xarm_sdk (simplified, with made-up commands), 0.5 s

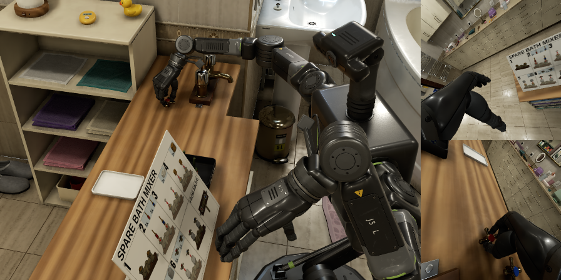R 477 -586 820, 0 0 -100, 85 53 0, 6, tips 15 31 124, 16 61 125, 6 43 72, -10 40 63, -21 40 57. L 407 393 1214, 0 0 -100, -100 0 0, 96, tips 15 12 123, 21 -106 124, 4 -106 125, -13 -107 122, -28 -104 102. Base. Camera 579 870 1838, -14 -76 -64, -99 16 2
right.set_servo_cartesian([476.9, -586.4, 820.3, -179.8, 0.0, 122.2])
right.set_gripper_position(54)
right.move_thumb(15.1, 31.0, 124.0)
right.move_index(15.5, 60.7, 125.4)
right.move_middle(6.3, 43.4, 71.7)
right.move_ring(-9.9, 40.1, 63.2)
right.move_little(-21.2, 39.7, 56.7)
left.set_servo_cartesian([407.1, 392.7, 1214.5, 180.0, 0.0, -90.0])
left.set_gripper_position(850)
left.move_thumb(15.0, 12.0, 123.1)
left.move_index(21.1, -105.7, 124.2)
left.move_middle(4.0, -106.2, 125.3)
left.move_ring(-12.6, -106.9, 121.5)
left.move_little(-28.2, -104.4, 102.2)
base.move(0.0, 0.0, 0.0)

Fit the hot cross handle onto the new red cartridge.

right.set_servo_cartesian([461.0, -590.3, 870.6, -179.7, -0.1, 121.5])
right.set_gripper_position(0)
right.move_thumb(16.0, 43.9, 120.4)
right.move_index(17.3, 48.5, 121.6)
right.move_middle(6.4, 43.6, 66.4)
right.move_ring(-9.8, 40.0, 58.9)
right.move_little(-21.0, 40.2, 52.9)
left.set_servo_cartesian([407.4, 392.6, 1214.4, 180.0, 0.0, -90.0])
